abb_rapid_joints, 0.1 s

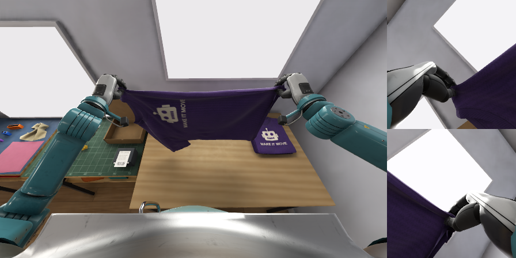R joints 21 70 -33 125 -14 -43 83, 523 -328 552, 76 1 -65, 65 1 76, 0, tips 16 41 123, 20 56 125, 6 55 125. L joints 11 39 -13 130 -6 -51 44, 517 272 552, 76 1 -64, -64 -1 -76, 0, tips 10 -44 122, 21 -54 125, 5 -58 126. Torso joints 559. Base. Head 0 52. Camera 90 0 850, 62 0 -79, 0 -100 0
T_ROB_R: MoveAbsJ [21.1,70.1,-32.5,125.1,-14.3,-43.3,83.3], vmax, fine, tool0;
T_ROB_R: g_MoveTo 0.0;
T_ROB_R: Set_thumb [16.1,41.2,123.3];
T_ROB_R: Set_index [20.4,55.6,125.5];
T_ROB_R: Set_middle [5.7,55.5,125.3];
T_ROB_L: MoveAbsJ [10.8,38.5,-13.0,129.8,-6.5,-50.8,44.3], vmax, fine, tool0;
T_ROB_L: g_MoveTo 0.0;
T_ROB_L: Set_thumb [10.2,-43.9,122.3];
T_ROB_L: Set_index [20.9,-54.4,124.7];
T_ROB_L: Set_middle [4.8,-57.6,125.6];
Set_torso [559.4];
Set_base [0.0,0.0,0.0];
Set_head [0.0,52.0];

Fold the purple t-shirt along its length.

T_ROB_R: MoveAbsJ [21.0,70.1,-32.5,125.1,-14.4,-43.3,83.4], vmax, fine, tool0;
T_ROB_R: Set_thumb [20.8,77.7,102.2];
T_ROB_R: Set_index [19.4,28.6,111.3];
T_ROB_R: Set_middle [4.6,42.6,118.5];
T_ROB_L: Set_thumb [20.3,-77.7,102.5];
T_ROB_L: Set_index [19.5,-31.0,112.2];
T_ROB_L: Set_middle [4.9,-43.6,118.2];
Set_base [0.0,-0.1,0.0];
